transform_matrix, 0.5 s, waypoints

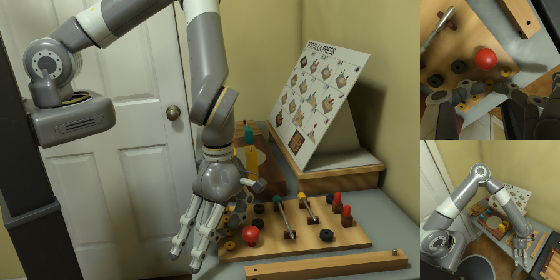R 224 -452 24, -1 0 -100, -98 -19 1, 15, tips 0 -21 159, 30 125 157, 0 17 160, -30 122 159. Base. Camera -100 -926 461, 51 78 -36, 81 -58 -11
matrix: 0.190 -0.982 -0.007 0.224 -0.982 -0.190 -0.001 -0.452 0.000 0.007 -1.000 0.024; gripper: 0.015; thumb: 0.000 -0.021 0.159; index: 0.030 0.125 0.157; middle: 0.000 0.017 0.160; ring: -0.030 0.122 0.159
base: 0.000 0.000 0.000

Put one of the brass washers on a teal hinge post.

matrix: 0.191 -0.982 -0.007 0.224 -0.982 -0.191 -0.002 -0.451 0.000 0.007 -1.000 0.024; gripper: 0.000; thumb: 0.000 -0.017 0.156; index: 0.030 0.115 0.165; middle: 0.000 0.011 0.157; ring: -0.030 0.114 0.166
